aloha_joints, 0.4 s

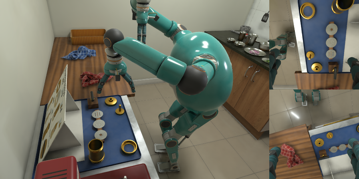R joints 136 29 -54 83 115 -115 4, 367 61 406, 0 0 -100, 0 100 0, 126, tips 0 -75 146, 12 74 147, -12 74 147. L joints 118 87 -76 96 -67 100 44, 480 323 277, -4 -8 -100, 99 10 -5, 126, tips 0 75 145, 12 -74 147, -12 -74 147. Torso joints 418. Camera 463 943 737, -8 -80 -59, -100 5 7
[2.062, 1.526, -1.330, 1.676, -1.161, 1.741, 0.766, 1.00, 0.000, 0.075, 0.145, 0.012, -0.074, 0.147, -0.012, -0.074, 0.147, 2.377, 0.513, -0.936, 1.440, 1.999, -2.012, 0.070, 1.00, 0.000, -0.075, 0.146, 0.012, 0.074, 0.147, -0.012, 0.074, 0.147, 0.418]

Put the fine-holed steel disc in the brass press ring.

[2.169, 1.467, -1.443, 1.691, -1.177, 1.724, 0.950, 1.00, 0.000, 0.075, 0.145, 0.012, -0.074, 0.147, -0.012, -0.074, 0.147, 2.372, 0.514, -0.937, 1.442, 1.998, -2.009, 0.070, 1.00, 0.000, -0.075, 0.146, 0.012, 0.074, 0.147, -0.012, 0.074, 0.147, 0.419]
